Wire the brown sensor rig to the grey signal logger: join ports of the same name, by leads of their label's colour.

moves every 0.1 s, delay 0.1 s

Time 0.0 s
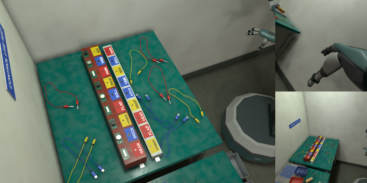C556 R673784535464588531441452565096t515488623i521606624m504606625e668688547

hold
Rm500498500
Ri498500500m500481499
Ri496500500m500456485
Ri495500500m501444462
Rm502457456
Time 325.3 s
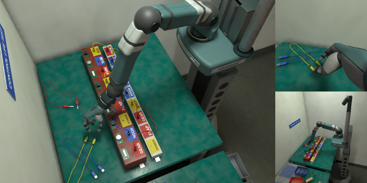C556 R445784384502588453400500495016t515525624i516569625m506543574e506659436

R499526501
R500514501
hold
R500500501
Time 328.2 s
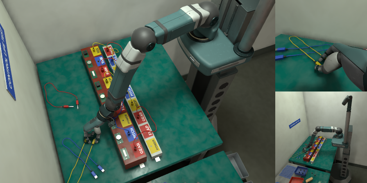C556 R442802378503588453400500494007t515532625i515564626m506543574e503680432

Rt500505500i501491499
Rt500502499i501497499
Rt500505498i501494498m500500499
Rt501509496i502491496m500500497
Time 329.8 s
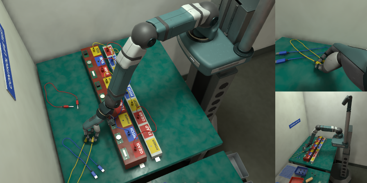C556 R442797378503588453400500494001t516535624i516558625m506545566e504674432

R504491509
R508482517500501500500m500499501
R514473523500502500500
R519468525t501505499i501494499
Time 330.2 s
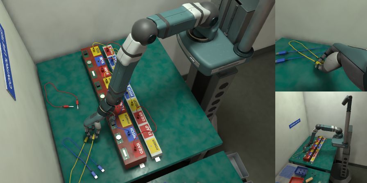C556 R444793381502588453400500495002t516535624i516558625m506544566e504669434

R524466523t501506498i501493498
R528466519t501507498i501492498m500501499
R533469516501498500500t501508497i501491497m500501498
R537474514t501509497m500500497
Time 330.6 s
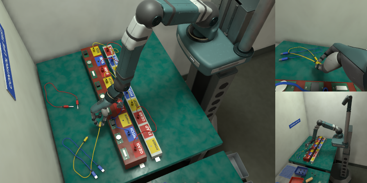C556 R452780391501588453400499496000t516535624i516558626m506544567e509651439

R541483513501497499500t501510497i501490497m500501497
R544493513501497499500
R543506513501496499500
R538518511501496500500t502510497i502490496
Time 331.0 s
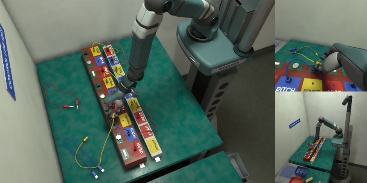C556 R471770398503589454400500492001t515536624i516558626m506545563e516640441

R525527507t502508498i502491497
R513529503t502505499i501495498
R504524500t501504499i500496499m500499502
R500518499m500499503
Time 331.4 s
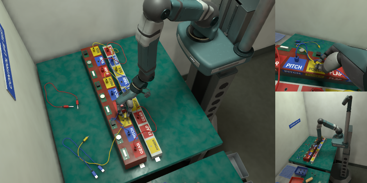C556 R483780402505589455401500489002t516535624i516558625m506545563e513647436

R499509499
hold
Ri501495498m500500501
R500501500
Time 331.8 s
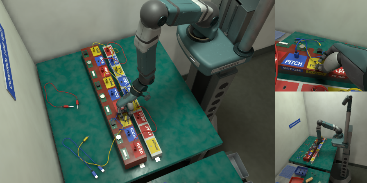C556 R482785402505589455401500489002t516535624i516558626m506544566e511651435

Rt500506498i501494498
R500501500502498500500i501493498m500500499
R499501499506494501500
R499501498510489502500t500506498m500500498
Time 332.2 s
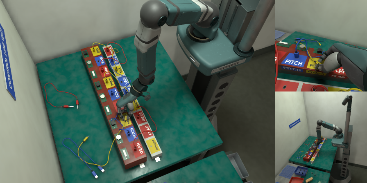C556 R483785402505590456401500487001t516535624i516558625m506544566e511651435

R500501497512487503500i501494498
R500501497512486503500
R500501498511486503500t498506499
R500502498511486504500i501495499
